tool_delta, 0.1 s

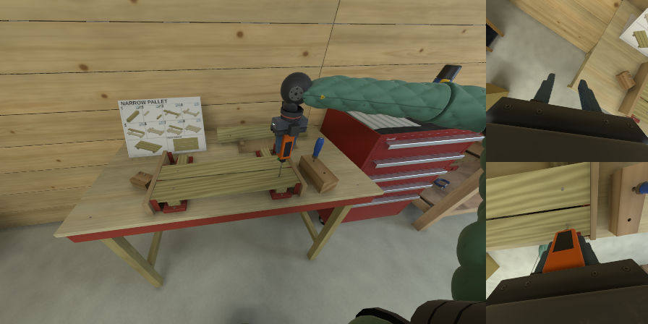R 155 341 499, 0 100 2, 97 -1 25, 42. L -718 249 252, -25 84 48, 88 -1 48, 46. Base. Head -9 39. Camera 552, 0 63 78, 100 0 0

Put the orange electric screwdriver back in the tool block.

R500501497500500503490 L507547508493500510500 B500500499
